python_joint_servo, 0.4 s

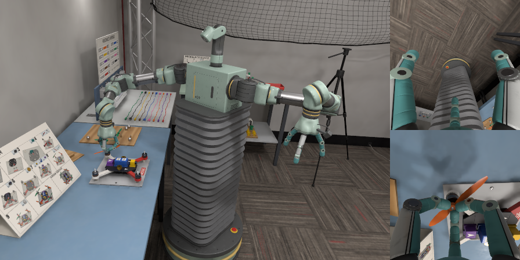R joints 72 51 -88 95 -131 94 98, 499 -310 61, 0 0 -100, -14 99 0, 8, tips 0 -18 132, 8 5 132, -9 4 132. L joints 93 110 -71 113 -138 143 -43, 204 579 304, 0 0 -100, 99 15 0, 142, tips 0 82 147, 71 -41 147, -71 -41 147. Torso joints 410. Base. Camera 1245 873 810, -71 -57 -41, -65 76 6
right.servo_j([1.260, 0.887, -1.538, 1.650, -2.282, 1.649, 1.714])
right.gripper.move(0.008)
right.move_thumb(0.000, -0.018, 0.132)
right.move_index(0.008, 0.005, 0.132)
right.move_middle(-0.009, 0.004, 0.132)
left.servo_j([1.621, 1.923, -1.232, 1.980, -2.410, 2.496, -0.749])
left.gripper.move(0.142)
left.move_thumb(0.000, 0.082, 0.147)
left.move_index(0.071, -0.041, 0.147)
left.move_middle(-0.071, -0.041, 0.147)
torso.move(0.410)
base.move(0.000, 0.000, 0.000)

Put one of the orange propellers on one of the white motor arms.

right.servo_j([1.245, 0.882, -1.537, 1.639, -2.286, 1.634, 1.716])
right.gripper.move(0.000)
right.move_thumb(0.000, -0.013, 0.129)
right.move_index(0.005, 0.001, 0.130)
right.move_middle(-0.006, 0.001, 0.130)
